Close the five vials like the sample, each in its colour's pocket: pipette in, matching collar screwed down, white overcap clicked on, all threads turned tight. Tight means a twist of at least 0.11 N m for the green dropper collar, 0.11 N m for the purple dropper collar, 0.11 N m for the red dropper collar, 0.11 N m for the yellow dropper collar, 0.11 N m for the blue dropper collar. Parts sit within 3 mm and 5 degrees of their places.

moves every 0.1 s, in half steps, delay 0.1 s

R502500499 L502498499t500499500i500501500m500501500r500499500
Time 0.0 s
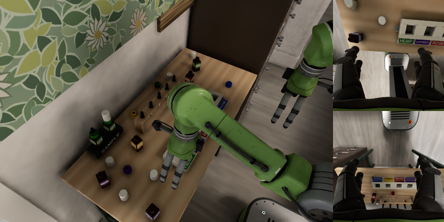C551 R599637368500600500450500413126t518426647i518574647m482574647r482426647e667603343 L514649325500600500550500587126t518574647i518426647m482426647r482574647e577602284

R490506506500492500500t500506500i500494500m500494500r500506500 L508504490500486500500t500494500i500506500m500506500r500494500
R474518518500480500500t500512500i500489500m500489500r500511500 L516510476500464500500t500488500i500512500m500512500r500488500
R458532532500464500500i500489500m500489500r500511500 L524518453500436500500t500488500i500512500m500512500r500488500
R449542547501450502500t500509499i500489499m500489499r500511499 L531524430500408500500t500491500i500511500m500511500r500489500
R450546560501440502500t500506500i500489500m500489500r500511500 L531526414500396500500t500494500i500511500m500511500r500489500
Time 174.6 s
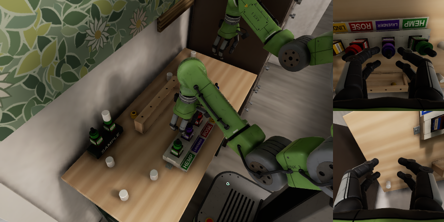C551 R569656463500600500425500434043t518471646i518530646m482529646r482471647e611611401 L520668370500600499449500414038t519527647i518473647m482473647r482527646e564617308

L501498480500384500500
L504500481500384500500
L507500481500386500500
L507498486500404500500
L508498490500426500500
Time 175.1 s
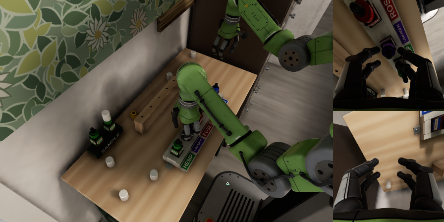C551 R569656463500600500425500434043t518471646i518530646m482529646r482471647e611611401 L520668365500600500551500414038t519527647i518473647m482473647r482527646e565620305

L506500494500458500500
hold
hold
hold
Lt500494500i500505500m500505500r500495501
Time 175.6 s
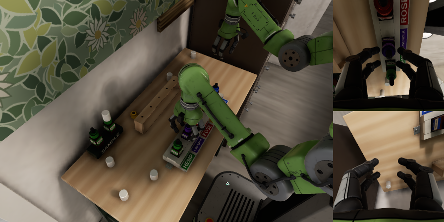C551 R569656463500600500425500434043t518471646i518530646m482529646r482471647e611611401 L521668364500600500577500437038t519527647i518473647m482473647r482527646e566620304

L500496500r500491501
Lt500494500i500505500m500505500r500496500
L501498497t500495500i500506500m500505500r500494500
L501500497t500499500i500501500m500501500r500498500
L501502497500504500500t500494498i500508498m500507498r500491498
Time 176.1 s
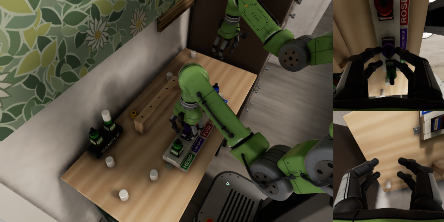C551 R569656463500600500425500434043t518471646i518530646m482529646r482471647e611611401 L521668364501600500577500436026t519520647i518478647m482479647r482520647e566620304

L498502501500524500500t500489496i500516494m500515495r500483494
L496500505500550500500t500484494i500522491m500520492r500479491
L494500509500580500500t500486494i500520492m500515494r500485493
L493500512501604502500t500485495i500519493m500508497r500493497
L496500515501616502500t500488496i500516495m500503499r500497499
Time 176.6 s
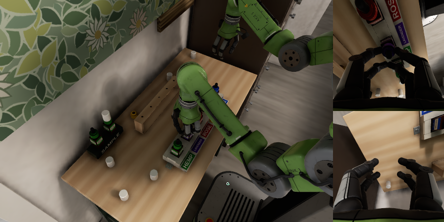C551 R569656463500600500425500434043t518471646i518530646m482529646r482471647e611611401 L519668366500600500542500409023t519519646i518480646m482493642r482504642e565620305

L499500517500618500500t500490497i500515495m500501500r500499500
L504498517500618500500t500491497i500513496m500500501r500500501
L508498516500618500500t500492498i500511497m500498501r500502501
L512500514500618500500t500493498i500509497m500497501r500503501
L514500510502618499500t500494498i500508498m500497501r500504501
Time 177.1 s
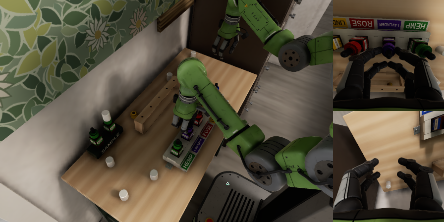C551 R569656463500600500425500434043t518471646i518530646m482529646r482471647e611611401 L520668371500600499439499421024t519519647i518480646m482491644r482506643e563618308

L516500506502620499500t499495498i500506498m500496501r500504501
L518500502500618500500i500506499m500496502r500504502
L519500499500618500500m500497501
L519500497500618500500t500494498i500509497m500501500r500499500
L519500492502618499500t500493498i500511497r500497499
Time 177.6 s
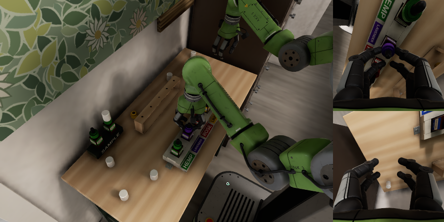C551 R569656463500600500425500434043t518471646i518530646m482529646r482471647e611611401 L524668372500600499402500518024t518519647i518479647m482486645r482511645e564616308

L516500487502618499500i500510497
L513500484500618500500m500501499r500499499
L511500483500618500500t500494498i500509498
L507500481500618500500i500508498m500499500r500502500
L503500479502618499500t500495499r500502501
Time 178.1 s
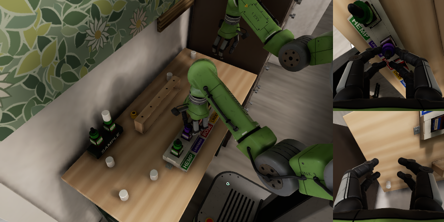C551 R569656463500600500425500434043t518471646i518530646m482529646r482471647e611611401 L528668369500600500470500595024t518519647i518479647m482488644r482509644e567613304

L498500479502618499500t500494498r500501500
L495500482500620500500i500510497m500501500r500499500
L493500483500618500500i500509497m500501500
L490500485500618500500
L487500487500618500500
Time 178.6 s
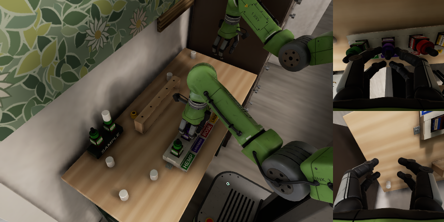C551 R569656463500600500425500434043t518471646i518530646m482529646r482471647e611611401 L527669365500600500571500570024t518519647i518480647m482488644r482509644e569610301

L484500491500610500500
L489500495500572500500
Li499508498m500499500r500501500
Li499508498
L501500497i499508498
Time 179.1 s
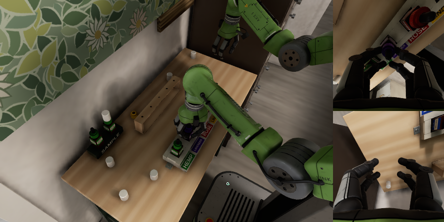C551 R569656463500600500425500434043t518471646i518530646m482529646r482471647e611611401 L524669363500600500599500514024t518519647i518480647m482488644r482510644e569607301

hold
Lt500493498i499509497m500501500r500499500
Lt500497499i500505499
L501498497t500501500i500501500m500501500r500499500
Li500499500m500498500r500502500
Lt500501500i500498500m500497500r500503500
L502500499t500502500i500497500m500496500r500504500
Lt500503500i500497500m500496500r500504500
L502500499500488500500t500507500i500494500m500490502r500512502
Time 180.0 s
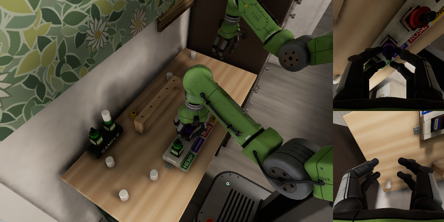C551 R569656463500600500425500434043t518471646i518530646m482529646r482471647e611611401 L524669363500600500599500514029t518522647i518477647m482485644r482512644e569607301

L506500498500464500500t500505500i500496500m500490502r500513502
L511500502501434502500t500503500m500491502r500511502
L513500506501406502500r500507501
L514498510500390500500
L513498513500386500500m500498500
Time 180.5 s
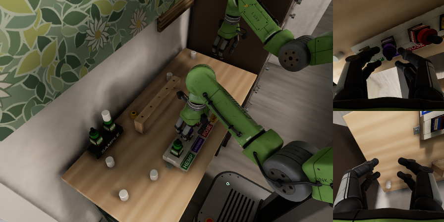C551 R569656463500600500425500434043t518471646i518530646m482529646r482471647e611611401 L526669364500600500577500564039t518528647i518473647m482475647r482525646e569609300

L512500514500384500500
L507500514500384500500
L503498515500384500500
L498498516500384500500
L496500515501384502500
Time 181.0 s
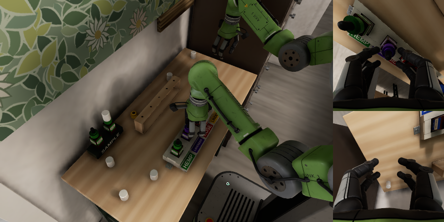C551 R569656463500600500425500434043t518471646i518530646m482529646r482471647e611611401 L528669369500600500481500598039t518528647i518473647m482473647r482526646e568613303

L492500513501386502500
L489500509500386500500
L486498507500384500500
L484498506500384500500
L484500501500384500500
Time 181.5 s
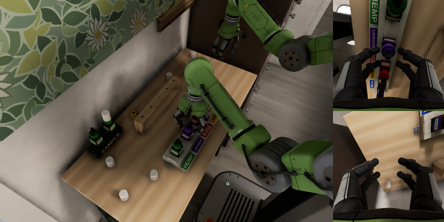C551 R569656463500600500425500434043t518471646i518530646m482529646r482471647e611611401 L525669372500600500405500531039t518528647i518473647m482473647r482526646e565615307

L484500498500394500500
L488498496500414500500
L492498496500442500500
L498498497501474502500
hold
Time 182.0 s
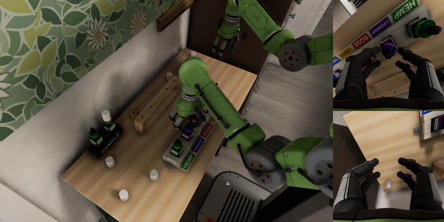C551 R569656463500600500425500434043t518471646i518530646m482529646r482471647e611611401 L521669372500600500410500457039t518528647i518473647m482473647r482526646e564617308

L501500497500500500500
L501500497
Lt500493499i500507499m500505500r500495500
L503498498t500488499i500512499m500511500r500490500
Lt500487500i500512500m500512500r500489500
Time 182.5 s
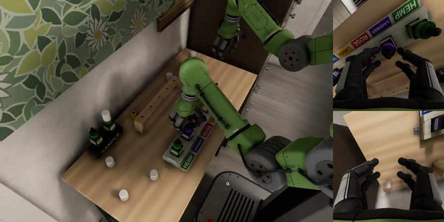C551 R569656463500600500425500434043t518471646i518530646m482529646r482471647e611611401 L521669372500600500410500456033t518524647i518475647m482475647r482525646e564617308

L502498499t500497499i500505499m500505499r500495499
Lt500488495i500519492m500516493r500484494
L502502499t500479489i500533482m500527485r500473485
L502500499500514500500t500474486i500537479m500530482r500470482
L507500500500536500500t500472486i500539478m500523486r500477486
